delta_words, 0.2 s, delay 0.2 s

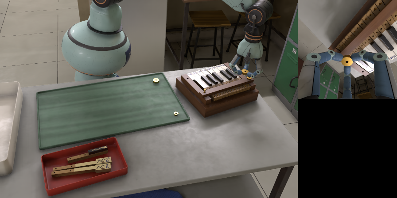R 381 704 1037, 0 100 0, -62 0 78, 22, tips 0 -20 132, 17 8 132, -16 9 132. Base. Camera 818, 1 63 78, 100 -1 0

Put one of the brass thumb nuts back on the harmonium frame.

R right 26 down 2 away 10 ccw 7 tipright 1 close 15t500502499i496498497m504498498 B500500500
